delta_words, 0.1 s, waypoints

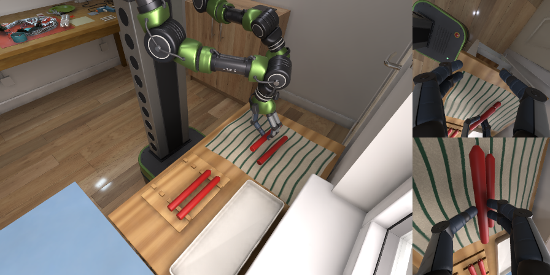R 224 566 566, 27 93 -26, 66 -37 -65, 15, tips 0 -15 144, 12 17 146, -12 17 146. L 280 514 819, 0 100 0, 96 0 -29, 66, tips 0 42 145, 12 -40 146, -12 -40 146. Base. Camera 626, 1 72 69, 100 -2 0

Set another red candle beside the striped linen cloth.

R down 22 near 3 tipaway 5 tipleft 5 close 14t500507497i500492497m500492497 L right 0 tipaway 0 open 1t500500500i500499500m500499500 B500500500
